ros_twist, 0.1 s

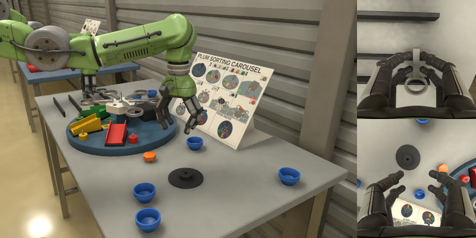R 560 -377 154, 0 0 -100, -53 85 0, 51, tips 19 -33 147, 18 34 147, -18 34 146, -18 -34 147. L 530 459 40, -12 0 -99, 0 100 0, 14, tips 19 14 147, 18 -16 147, -18 -15 147, -18 15 146. Base. Camera 159 -1019 489, 49 78 -39, 85 -53 0

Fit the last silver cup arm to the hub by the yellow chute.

right_twist: {linear: {x: 0.000, y: 0.000, z: 0.000}, angular: {x: 0.00, y: 0.00, z: 0.00}}
right_gripper: {position: 0.051}
right_thumb: {thumb_x: 0.000, thumb_y: 0.000, thumb_z: 0.000}
right_index: {index_x: 0.000, index_y: 0.000, index_z: 0.000}
right_middle: {middle_x: 0.000, middle_y: 0.000, middle_z: 0.000}
right_ring: {ring_x: 0.000, ring_y: 0.000, ring_z: 0.000}
left_twist: {linear: {x: 0.000, y: 0.000, z: 0.000}, angular: {x: 0.00, y: 0.00, z: 0.00}}
left_gripper: {position: 0.000}
left_thumb: {thumb_x: 0.000, thumb_y: -0.124, thumb_z: -0.081}
left_index: {index_x: 0.000, index_y: 0.157, index_z: -0.121}
left_middle: {middle_x: 0.000, middle_y: 0.159, middle_z: -0.121}
left_ring: {ring_x: 0.000, ring_y: -0.160, ring_z: -0.122}
cmd_vel: {linear: {x: 0.000, y: 0.000}, angular: {z: 0.00}}
